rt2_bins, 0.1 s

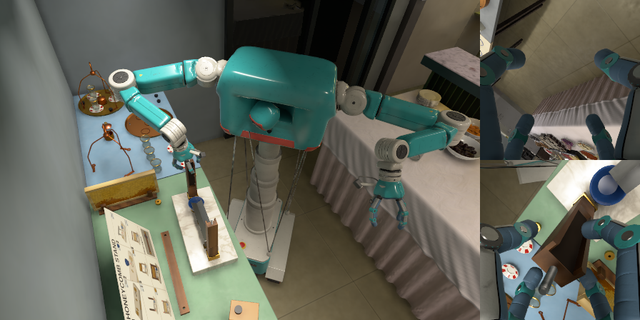R 273 -278 251, -24 11 -96, 57 -79 -23, 56, tips 0 -35 123, 34 0 123, 0 35 123, -34 0 123. L 418 431 382, 53 22 -82, -64 -54 -55, 82, tips 0 48 123, 48 0 123, 0 -47 123, -48 0 123. Base. Camera 1057 110 1160, -68 -16 -71, -27 96 4

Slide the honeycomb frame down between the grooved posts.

0 128 128 138 128 128 128 141 128 128 128 128 128 128 128 128 128 128 128 128 128 128 128 128 128 128 90 128 128 128 128 128 128 128 128 128 128 128 128 128 128 128
